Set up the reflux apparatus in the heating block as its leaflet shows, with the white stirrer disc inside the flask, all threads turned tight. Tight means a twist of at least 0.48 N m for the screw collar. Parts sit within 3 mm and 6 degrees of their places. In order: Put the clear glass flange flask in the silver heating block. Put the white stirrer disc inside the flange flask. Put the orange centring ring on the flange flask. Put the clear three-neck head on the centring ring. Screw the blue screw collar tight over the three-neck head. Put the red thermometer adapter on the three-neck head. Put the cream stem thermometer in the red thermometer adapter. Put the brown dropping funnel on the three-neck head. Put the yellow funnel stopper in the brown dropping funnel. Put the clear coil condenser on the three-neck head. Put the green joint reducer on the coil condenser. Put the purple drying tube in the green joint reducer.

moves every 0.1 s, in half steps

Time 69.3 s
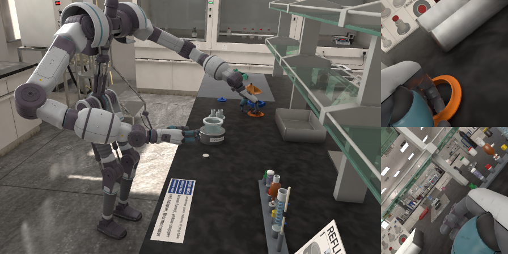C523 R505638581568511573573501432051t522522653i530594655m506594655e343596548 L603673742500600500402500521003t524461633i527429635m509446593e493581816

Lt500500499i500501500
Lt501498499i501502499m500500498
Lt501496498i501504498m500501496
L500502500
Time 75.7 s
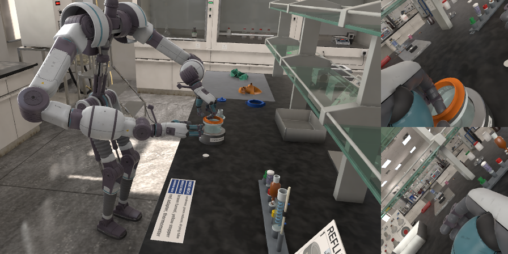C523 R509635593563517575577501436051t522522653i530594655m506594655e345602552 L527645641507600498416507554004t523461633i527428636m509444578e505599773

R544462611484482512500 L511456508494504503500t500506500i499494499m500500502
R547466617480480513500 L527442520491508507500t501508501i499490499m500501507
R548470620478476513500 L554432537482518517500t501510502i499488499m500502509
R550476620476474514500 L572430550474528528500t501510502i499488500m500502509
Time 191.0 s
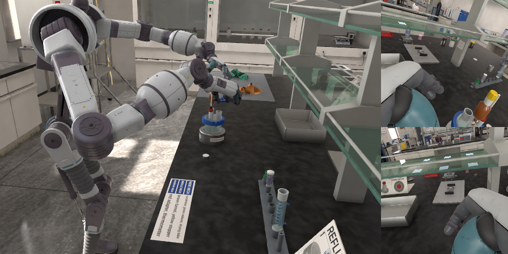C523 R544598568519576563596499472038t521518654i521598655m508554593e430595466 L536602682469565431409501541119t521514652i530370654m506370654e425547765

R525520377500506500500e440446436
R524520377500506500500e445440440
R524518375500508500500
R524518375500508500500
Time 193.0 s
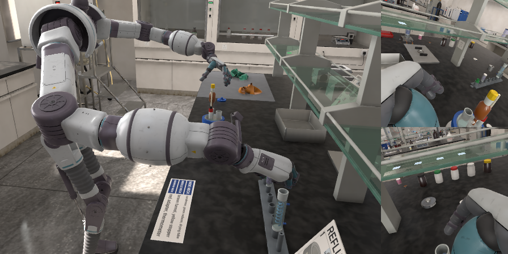C523 R568616445532574559588500452038t521518654i521598655m508554593e414574448 L536602681469565431409501541119t521514652i530370654m506370654e425547765

R513508440
R507506464
R503502483
hold
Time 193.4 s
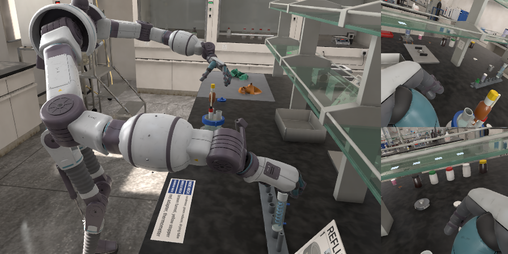C523 R569617438532575558588500452038t521518654i521598655m508554593e419576451 L536602682469565431409501541119t521514652i530370654m506370654e425547765

hold
R500500500500502500500
hold
hold
hold
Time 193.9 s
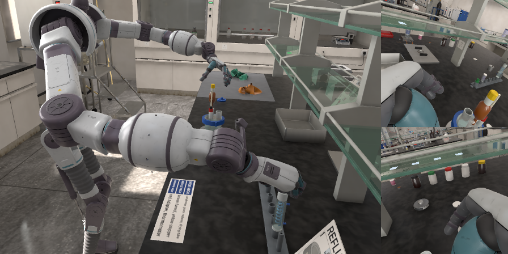C523 R569617438533575558587500451038t521518654i521598655m508554593e419576451 L536602682469565431409501541119t521514652i530370654m506370654e425547765

R504506507t500504500i500496500
R507516515t500506500i500494500
R515532526i500494500
R521542533t500505500i501493500
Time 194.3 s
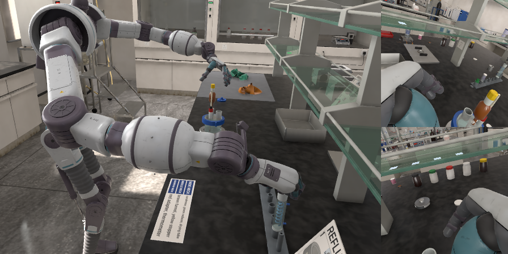C523 R571622441532575558587500451030t521523654i522592655m508554593e420578452 L536602682469565431409501541119t521514652i530370654m506370654e425547765

R522548537t500504500i501493500e513522516
R519546535t500504500i501492500
R513536526t500505500i500493500
R510522518t500505500i501493500
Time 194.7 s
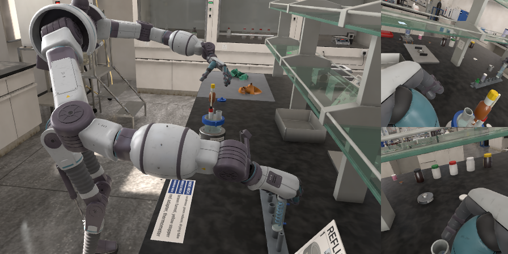C523 R575630447533575558587500451020t521528654i523583655m508554593e423582455 L536602682469565431409501541119t521514652i530370654m506370654e425547765

R506510509t500505500i501493500
Rt500506500i501493500
Rt500506500i501493500
Rt500503499i500496499
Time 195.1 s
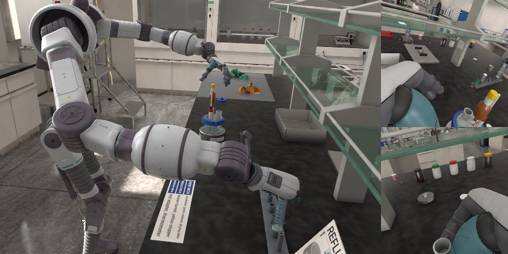C523 R575631448533575558587500451014t521532654i524578656m508554593e423583456 L536602682469565431409501541119t521514652i530370654m506370654e425547765

Rt501508498i501491497m500500498
Rt501513496i502487495m500499496
Rt501515496i502487495
Ri502487496m500500496
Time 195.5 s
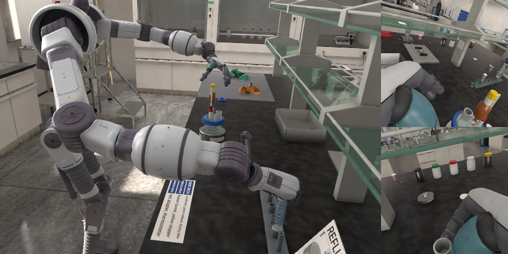C523 R575631448533575558587500451012t521532653i524576655m508554589e423583456 L536602682469565431409501541119t521514652i530370654m506370654e425547765

Rm500500496
R500492500t501513497m500500496
R500484500m500500496
R498464500
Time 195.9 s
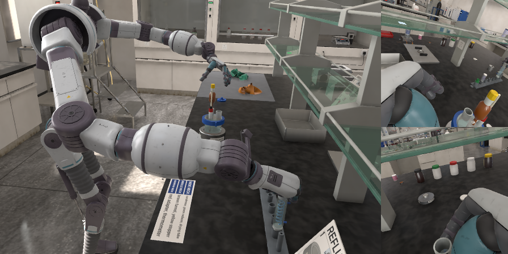C523 R575629448533575558587500451012t521533653i523577655m509554584e423583455 L536602682469565431409501541119t521514652i530370654m506370654e425547765

R496444503m500500496
R495436525
R489448559m500500497
R482466593500500500500t502513497m500501498
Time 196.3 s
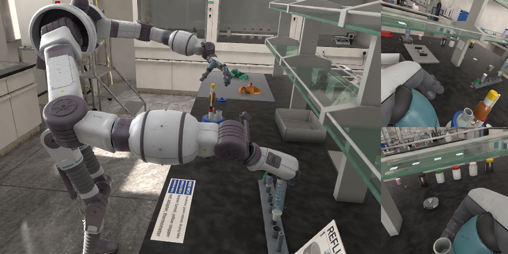C523 R574618456533575557587500451012t521533653i523577655m509554580e420577452 L536602682469565430409501541119t521514652i530370654m506370654e425547765

R478476615
R476476625500500500500e471468477
R476476627
R474478627
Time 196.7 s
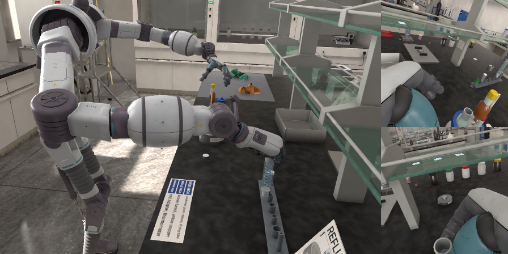C523 R569613480533575557587499450013t521533653i523577655m509555579e414571447 L536602682469565430409501541119t521514652i530370654m506370654e425547765

R476478627
R476478625
R476476625
R476476627
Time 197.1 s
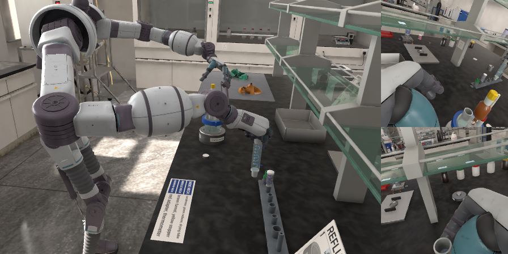C523 R565609506533575557587499450013t521533653i523577655m509555579e414574448 L536602682469565431409501541119t521514652i530370654m506370654e425547765

R476476627
R476478627
R476478627e533546534
R476476627e541546541
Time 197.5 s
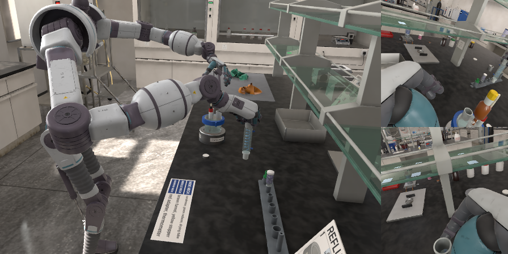C523 R560604532533575557587500450013t521533653i523577655m509555579e419584454 L536602682469565431409501541119t521514652i530370654m506370654e425547765

R474478627e546548546
R474478627e549552553
R476480627e555550560
R478474627e560548566
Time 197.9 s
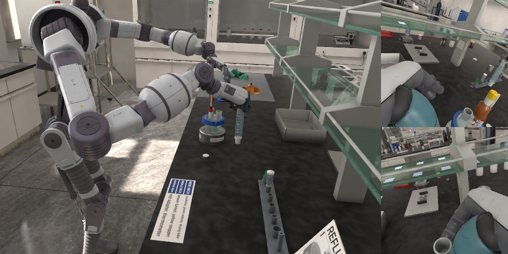C523 R555599557533575558587500451013t521533653i523577655m509555579e429594464 L536602682469565431409501541119t521514652i530370654m506370654e425547765

R476478627e563546571
R474480627e565544579
R476476627e566538585
R476476627e567534589
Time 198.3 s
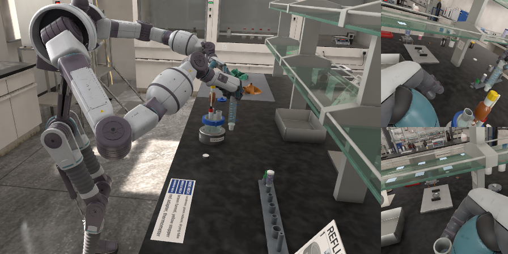C523 R550594583533575558587500451013t521533653i523577655m509555579e442602480 L536601682469565431409501541119t521514652i530370654m506370654e425547765

R476482625500500502500e568532595
R476478627e567526599
R476474627e566520605
R476476627e560514608
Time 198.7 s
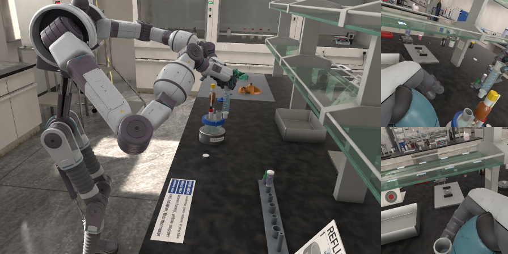C523 R546590608532575558587500451013t521533653i523577655m509555579e455608499 L536602682469565431409501541119t521514652i530370654m506370654e425547765

R476480625e556512609
R478480614e549506602
R481488600e538506588
R487500570e523506563
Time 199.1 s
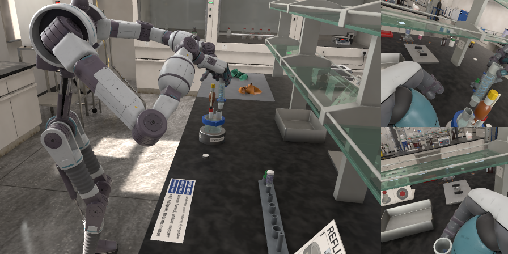C523 R542587628532575558587500451013t521533653i523577655m509555579e465610520 L536602682469565430409501541119t521514652i530370654m506370654e425547765

R493512538e506508531
R496514513e496506509
R498510502e496504501 L500498498
hold
